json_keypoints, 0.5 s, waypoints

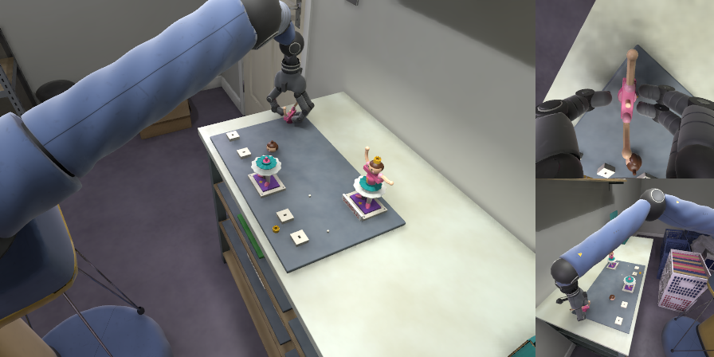R 940 113 33, 1 -2 -100, 42 -91 2, 38, tips 0 -31 159, 15 29 160, -15 30 161. Camera 252 -729 764, 42 59 -69, 82 -57 1
{"arm": {"points": [939.1, 114.9, 152.9, 927.8, 138.8, 32.4, 952.1, 86.5, 33.5], "thumb": [0.0, -30.7, 158.8], "index": [15.2, 29.2, 160.1], "middle": [-15.2, 29.7, 160.5]}}

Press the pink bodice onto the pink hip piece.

{"arm": {"points": [938.4, 115.0, 141.7, 930.1, 132.7, 21.3, 949.2, 92.9, 22.2], "thumb": [0.0, -22.3, 155.3], "index": [15.2, 22.5, 157.7], "middle": [-15.2, 23.5, 158.1]}}
